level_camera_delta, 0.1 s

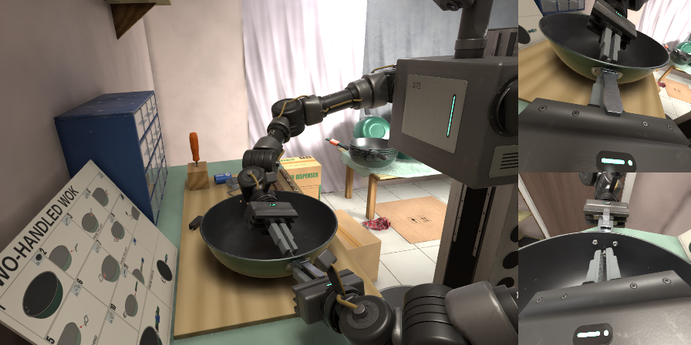R 43 391 559, 34 32 -88, -85 -28 -44, 8. L 64 412 505, -35 24 91, 93 0 36, 7. Base. Camera 475, -2 36 93, 100 5 0

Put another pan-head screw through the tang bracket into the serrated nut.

R502502494493495515493 L500500500500500500494 B500500500
